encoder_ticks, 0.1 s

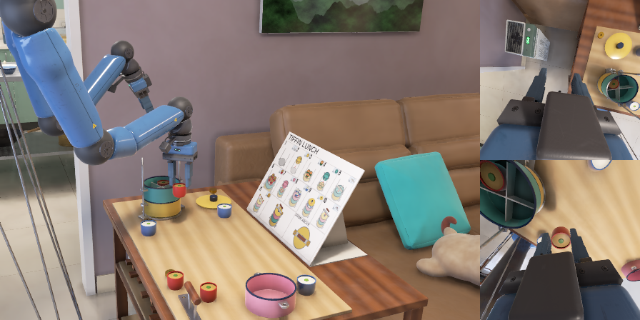R joints -30 19 85 0 -104 -24, 487 20 958, 1 0 -100, 81 -59 1, 40. L joints 22 7 126 0 -108 -23, 485 382 1108, 41 16 -90, 2 -99 -17, 51. Torso joints 808. Base. Camera 3 -1484 1539, 39 87 -31, 91 -40 3
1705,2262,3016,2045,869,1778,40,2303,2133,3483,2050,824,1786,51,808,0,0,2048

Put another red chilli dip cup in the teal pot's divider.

1638,2287,3003,2048,857,1845,32,2303,2133,3483,2050,824,1786,51,808,0,0,2048
